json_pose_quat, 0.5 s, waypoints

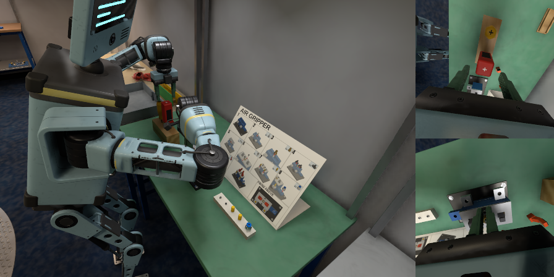R 379 -87 968, -1 0 -100, -21 98 0, 8. L 347 160 1107, -1 0 -100, 98 21 0, 66. Base. Camera 165 -822 1578, 31 75 -58, 93 -36 3
{"right": {"position": [0.379, -0.087, 0.968], "rotation": [0.007, 0.108, -0.994, -0.001], "gripper": 0.008}, "left": {"position": [0.347, 0.160, 1.107], "rotation": [0.003, -0.629, -0.778, 0.001], "gripper": 0.066}, "base": [0.000, 0.000, 0.000]}

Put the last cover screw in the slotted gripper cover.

{"right": {"position": [0.379, -0.087, 0.964], "gripper": 0.000}, "left": {"position": [0.347, 0.160, 1.106]}}
